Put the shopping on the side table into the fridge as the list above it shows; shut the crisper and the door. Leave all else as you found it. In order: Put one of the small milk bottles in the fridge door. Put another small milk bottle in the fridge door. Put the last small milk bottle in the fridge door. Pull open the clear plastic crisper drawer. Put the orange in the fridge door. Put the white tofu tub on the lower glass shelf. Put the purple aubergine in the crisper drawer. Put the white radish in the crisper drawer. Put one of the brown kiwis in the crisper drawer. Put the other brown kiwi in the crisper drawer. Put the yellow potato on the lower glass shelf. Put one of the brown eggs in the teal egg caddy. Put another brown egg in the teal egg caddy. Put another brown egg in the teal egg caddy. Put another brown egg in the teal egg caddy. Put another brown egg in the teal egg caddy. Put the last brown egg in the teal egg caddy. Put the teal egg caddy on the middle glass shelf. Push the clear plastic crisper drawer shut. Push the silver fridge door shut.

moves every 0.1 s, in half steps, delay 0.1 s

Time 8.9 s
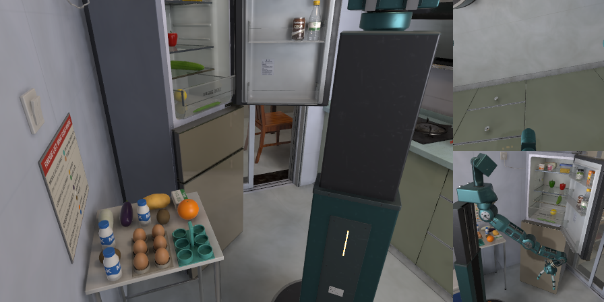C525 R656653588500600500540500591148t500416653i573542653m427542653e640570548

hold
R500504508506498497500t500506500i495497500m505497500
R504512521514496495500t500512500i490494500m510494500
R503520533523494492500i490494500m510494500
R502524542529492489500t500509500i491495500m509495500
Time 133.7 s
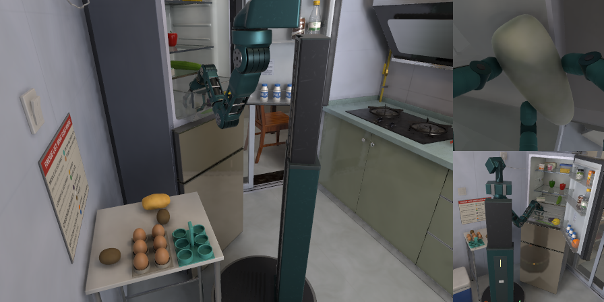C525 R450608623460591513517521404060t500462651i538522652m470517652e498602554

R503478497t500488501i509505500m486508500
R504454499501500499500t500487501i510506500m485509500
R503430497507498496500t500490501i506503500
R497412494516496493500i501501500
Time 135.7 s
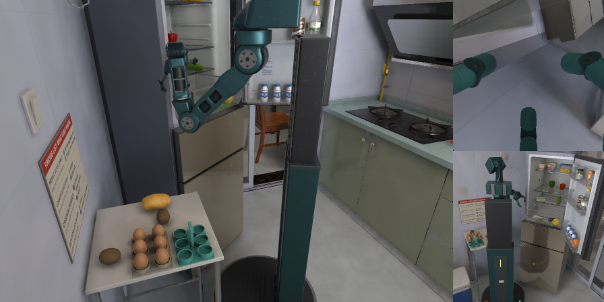C525 R437573569480587544505546411071t500456653i538522653m462522652e462594526

R444556421492472477500
R447556421492470477500
R450558421492468477500
R451558419494468479500
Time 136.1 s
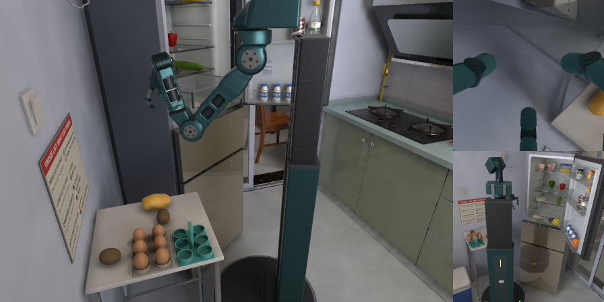C525 R426585551488592536531538413071t500456653i538522653m462522652e464599514

R454560417492470480500
R457560417493470481500
R460560417493470484500
R463558414493470484500
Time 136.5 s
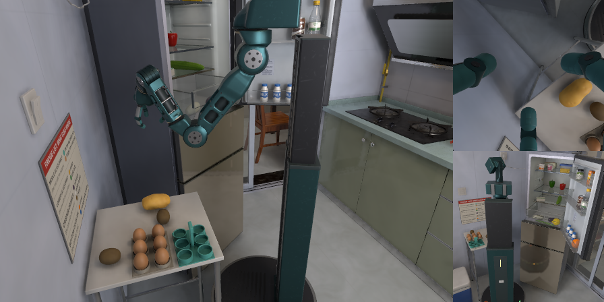C525 R415600531495595529558527423071t500456653i538522653m462522652e468602504

R464560413493470484500
R467560413493472487500
R471560411493474490500
R474558409493474493500
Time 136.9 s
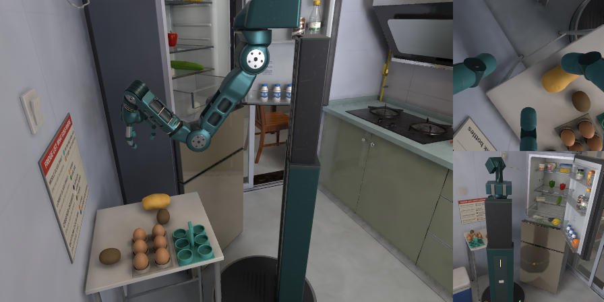C525 R409611514500597526573517434071t500456653i538522653m462522652e470602498

R477558409492474494500
R477558409490474495500
R480558409490476495500
R484556408490476498500
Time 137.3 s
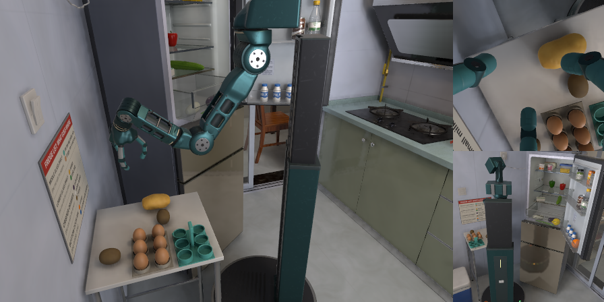C525 R404624494501598520586510449071t500456653i538522653m462522652e472603492

R487554405489478500500
R490556405487480501500
R491554406486482502500
R494554404486482502500
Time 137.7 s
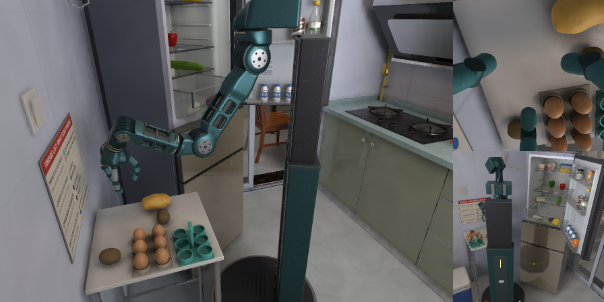C525 R401637473499599512593506463071t500456653i538522653m462522652e474603487

R497552404484482504500
R500552404482484504500
R503550404482484504500
R506548404480486505500
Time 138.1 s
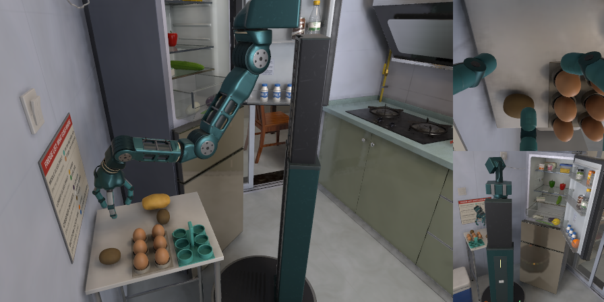C525 R401648451497600500597503474071t500456653i538522653m462522652e475602481

R508544410479488506500
R509538417480490505500
R510530432482492504500
R508522451486494502500
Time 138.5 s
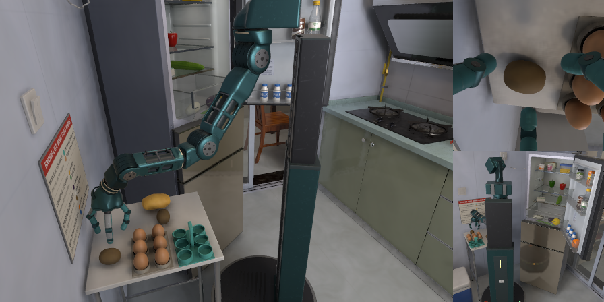C525 R403658432494599486598504482071t500456653i538522653m462522652e476600476

R505512473491496503500
hold
R500500500
hold
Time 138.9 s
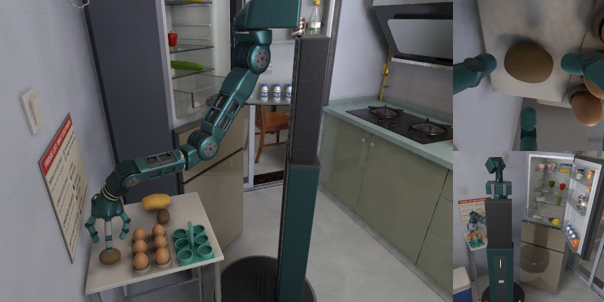C525 R403660426493598481599504485071t500456653i538522653m462522652e477600475

R500502500
R497518497
R497534494
R497540491
R496536493
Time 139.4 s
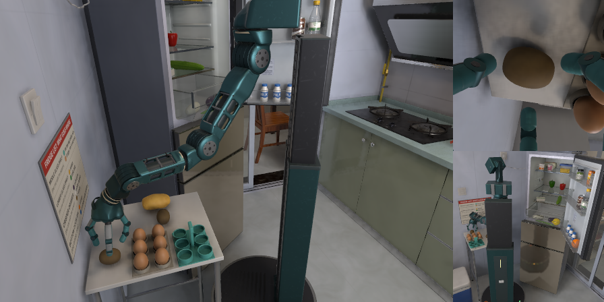C525 R403664426493598481599504485071t500456653i538522653m462522652e476599474

R497530494
R499522496t500503500i497498500m502499500
R500516497t500505500i495497500m504498500
R499512499t500505500
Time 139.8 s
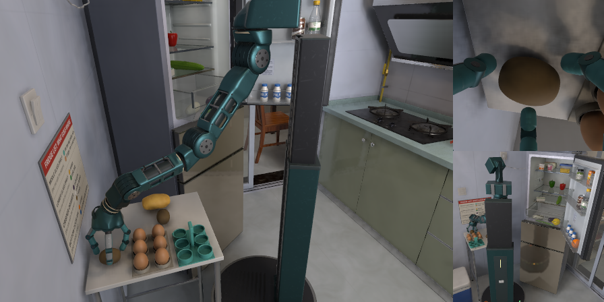C525 R403671424493598481599504485071t500457653i538522653m462522652e474596472

Rt500505500i495497500m504498500
Rt500505500i495497500m504498500
Rt500505500i495497500m504498500
Rt500505500i495497500m504498500
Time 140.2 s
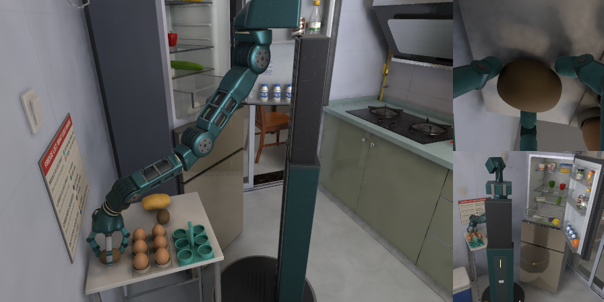C525 R402672424493598481599504485059t500463653i532518653m466520652e473595471

Rt500505500i495497500m504498500
Rt500501500i498499499m501500500
Rt500506498i492496497m507496498
Rt500511496i486492494m514492495
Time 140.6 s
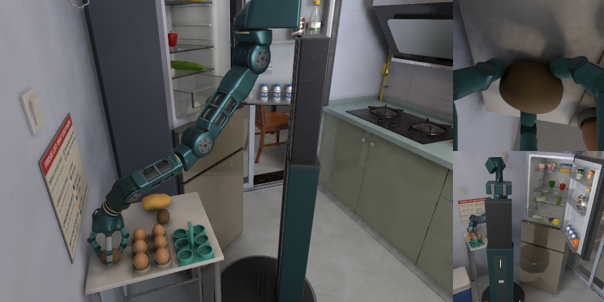C525 R402672424493598481599504485052t500467653i529517653m469518653e473595471

Rt500514495i482490493m518490494
Rm517490494
R501498501
R497490511504502499500i484491494
R492482527507506499500
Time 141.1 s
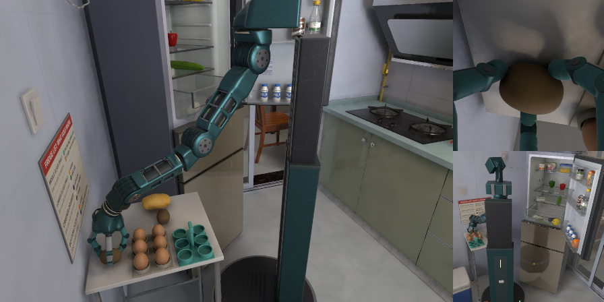C525 R402672424493598481599504485048t500468652i527516652m470517652e473595471

R487472542511510497500
R490466559516514496500
R489454576518518496500
R492450590520520495500
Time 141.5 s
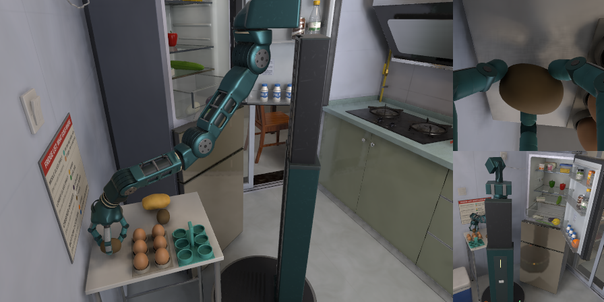C525 R400667433493599489597504478048t500468652i527515652m470517652e473597474

R493446597519520493500
R496446598519518493500
R499446598517518495500
R500444596514518495500
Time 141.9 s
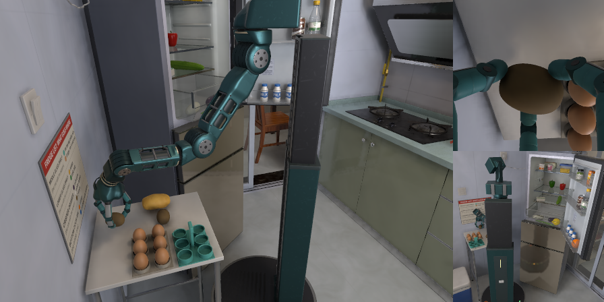C525 R399655454497600504593504465048t500468652i527515652m470517652e474600480

R503442596514518495500
R504440595513518496500
R507440595510520499500
R510440595508520500500
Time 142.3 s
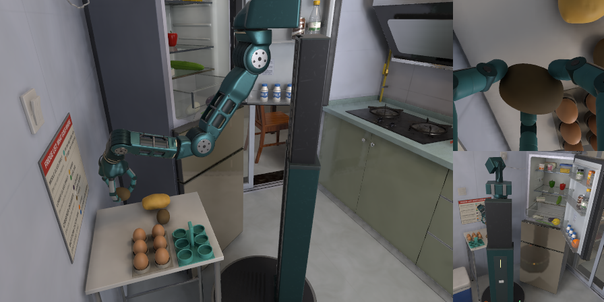C525 R400643475501599513588505453048t500468652i527515652m470517652e473602486

R513438595508520500500
R516438592507522502500
R517438591507524504500
R520438591508524506500
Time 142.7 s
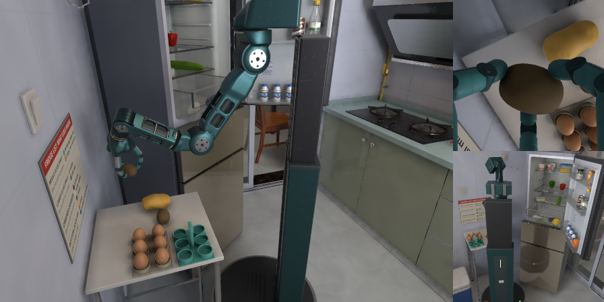C525 R403630495502598518579509440048t500468652i527515652m470517652e472603493

R524436590507524507500
R526436588505524509500
R529436589505524511500
R531436589504526513500
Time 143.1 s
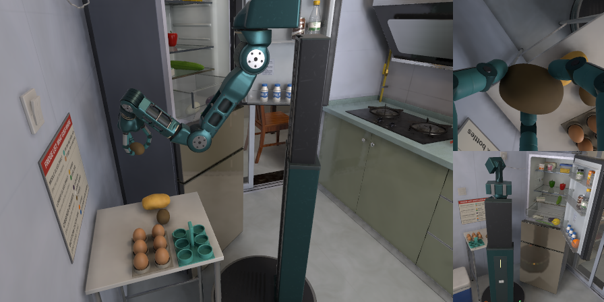C525 R408616515500598522566516427048t500468652i527515652m470517652e471603499

R534436586505526514500
R537434583507526516500
R542436582507528519500
R543436580507528519500
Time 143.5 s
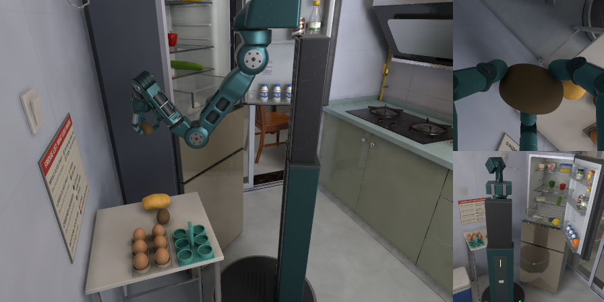C525 R415602534494596526549525417048t500468652i527515652m470517652e468602506

R546436581507528519500i485492494m515490494
R547436579508528520500m515490494
R552438578509528521500m515490494
R553438576509528521500m515490494
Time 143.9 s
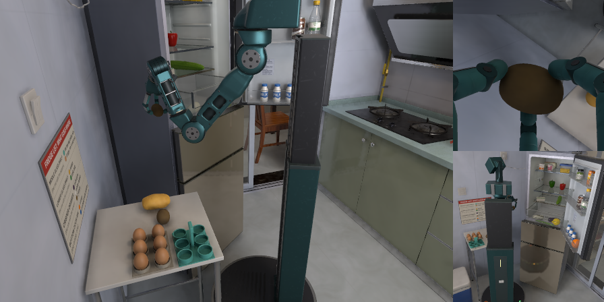C525 R424588552485593532526535410048t500468652i527515652m470517652e466600514

R554440575511526520500m515490494
R557442575511526517500m515489494
R559444577509526516500m515489494
R560448578510524513500m515489494
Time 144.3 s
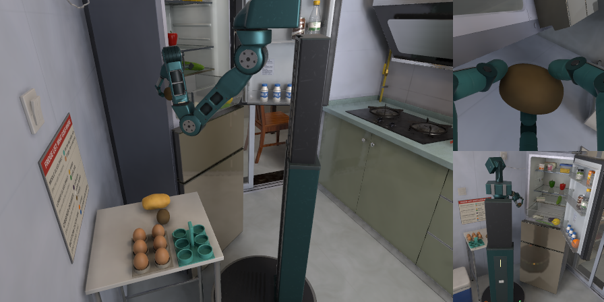C525 R438573571478587544498544410048t500468652i527515652m470517652e463594528

R563456581507522507500m515489494
R561462585504520502500m515489494
R558472591502518496500m515489494
R554484595499516493500m515489494
